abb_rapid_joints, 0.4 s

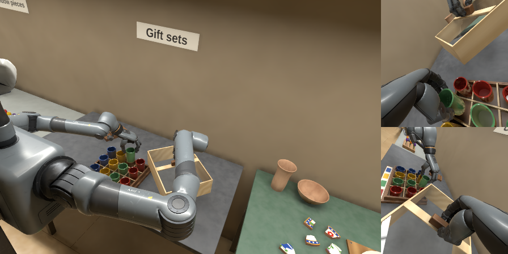R joints 9 91 -8 115 108 -54 -28, 521 -340 1049, 3 3 -100, 66 75 4, 10, tips 17 34 123, 25 60 125, 6 60 125, -14 43 56. L joints 53 40 -63 110 44 -62 35, 555 -37 964, 1 1 -100, -72 70 0, 43, tips 16 -17 124, 26 -76 125, 6 -77 125, -13 -41 59. Torso joints 705. Base. Camera -206 -624 1737, 80 27 -53, 39 -91 12
T_ROB_R: MoveAbsJ [9.1,91.4,-8.0,114.6,108.4,-53.9,-27.5], vmax, fine, tool0;
T_ROB_R: g_MoveTo 10.1;
T_ROB_R: Set_thumb [16.9,33.6,123.1];
T_ROB_R: Set_index [24.7,60.4,124.6];
T_ROB_R: Set_middle [5.6,60.1,124.6];
T_ROB_R: Set_ring [-13.5,42.7,56.4];
T_ROB_L: MoveAbsJ [53.1,40.1,-63.4,109.7,43.8,-61.5,34.8], vmax, fine, tool0;
T_ROB_L: g_MoveTo 42.8;
T_ROB_L: Set_thumb [16.5,-17.2,123.8];
T_ROB_L: Set_index [26.2,-76.2,124.6];
T_ROB_L: Set_middle [5.6,-76.6,124.6];
T_ROB_L: Set_ring [-13.3,-40.8,58.9];
Set_torso [705.2];
Set_base [0.0,0.0,0.0];

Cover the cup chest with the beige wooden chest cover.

T_ROB_R: MoveAbsJ [8.7,91.6,-7.7,114.8,108.5,-53.7,-27.5], vmax, fine, tool0;
T_ROB_R: g_MoveTo 0.0;
T_ROB_R: Set_thumb [20.0,57.7,113.1];
T_ROB_R: Set_index [23.7,46.6,119.5];
T_ROB_R: Set_middle [5.6,46.5,117.6];
T_ROB_R: Set_ring [-13.4,42.4,56.7];
T_ROB_L: MoveAbsJ [53.0,40.4,-64.5,108.9,43.4,-60.0,34.9], vmax, fine, tool0;
T_ROB_L: g_MoveTo 28.6;
T_ROB_L: Set_thumb [17.9,-25.4,122.7];
T_ROB_L: Set_index [26.2,-72.4,124.4];
T_ROB_L: Set_middle [5.6,-72.5,123.3];
T_ROB_L: Set_ring [-13.4,-41.3,59.1];
Set_torso [706.4];
Set_base [-0.1,0.0,0.0];
